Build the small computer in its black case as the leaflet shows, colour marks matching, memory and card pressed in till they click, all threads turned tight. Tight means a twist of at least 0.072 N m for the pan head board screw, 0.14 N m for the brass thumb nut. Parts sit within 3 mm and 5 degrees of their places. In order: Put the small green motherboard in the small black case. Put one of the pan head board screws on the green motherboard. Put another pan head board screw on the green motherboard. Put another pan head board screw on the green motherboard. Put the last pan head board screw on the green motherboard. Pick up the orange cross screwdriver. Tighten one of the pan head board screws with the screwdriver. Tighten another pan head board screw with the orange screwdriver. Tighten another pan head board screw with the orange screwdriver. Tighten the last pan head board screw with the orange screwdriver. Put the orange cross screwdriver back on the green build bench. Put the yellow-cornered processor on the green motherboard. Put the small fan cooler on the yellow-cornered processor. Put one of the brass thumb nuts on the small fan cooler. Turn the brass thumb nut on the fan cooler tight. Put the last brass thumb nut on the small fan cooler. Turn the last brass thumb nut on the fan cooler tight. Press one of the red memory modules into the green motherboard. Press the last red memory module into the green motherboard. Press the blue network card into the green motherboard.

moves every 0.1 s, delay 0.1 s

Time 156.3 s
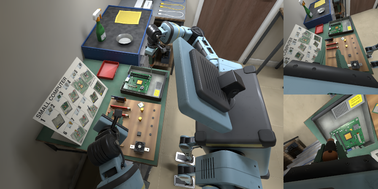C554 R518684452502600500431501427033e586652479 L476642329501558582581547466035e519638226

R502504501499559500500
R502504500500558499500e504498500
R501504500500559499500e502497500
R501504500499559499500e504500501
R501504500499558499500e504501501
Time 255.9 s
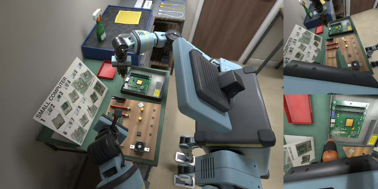C554 R472685425498600503597501525033e544640451 L476642329501558582581547466035e519638226

R500500500500448500500
R500500500501448500500
R500500499501448500500e502501502
R501500499500448500500
R501500500500448500500
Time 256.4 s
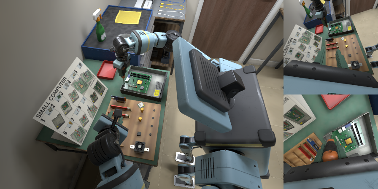C554 R472685425496600500533501594033e545642452 L476642329501558582581547466035e519638226

R500501500500448500500
R500500500501448500500
R501500500501448500500
R500499500500448500500
R500501500500451500500
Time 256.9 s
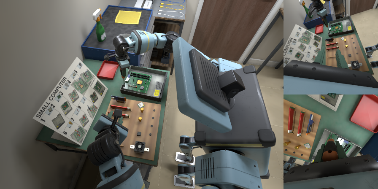C554 R472685425498600497440501580033e544644452 L476642329501558582581547466035e519638226

R500504500500469500500e501500500
R500506500500489500500
hold
R500504500
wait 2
R500504499499521500500
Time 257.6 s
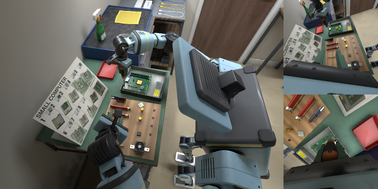C554 R472685425499600497420501561033e544644452 L477642329501558582581547466035e519638226

R499504499499543500500
R499504499499551500500
R499504499499551500500
R499504500499551500500
R499504500499550500500
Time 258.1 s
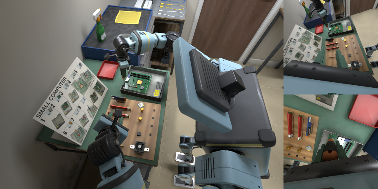C554 R472686425497600499485501599033e545643452 L477642329501558582581547466035e519638226

R499504500499543501500e500496500
R499504500499536501500
R499504500499533501500
R498504500499531501500
R498504500499524500500
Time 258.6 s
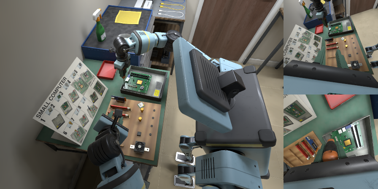C554 R472686425497600501553501585033e545642452 L477642329501558582581547466035e519638226

R499500500500489500500
hold
hold
hold
R500501500
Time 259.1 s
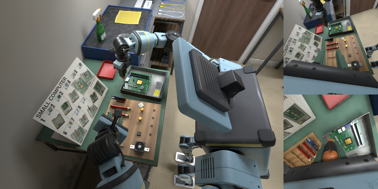C554 R472686425497600501549501587033e545642452 L476642329501558582581547466035e519638226

R500497500
R500490500
R501480496499500501500
R502472489498499503500
R504471477496497506500
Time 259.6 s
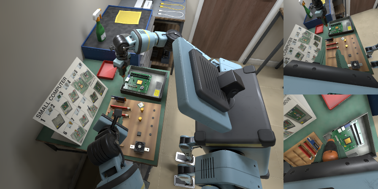C554 R472680424496600500549502587033e545639451 L476642329501558582581547466035e519638226

R506475463493495509500
R507479454491494512500
R508481451490494513500e507496506
R508481451490494513500e506495504
R508481451491494513500
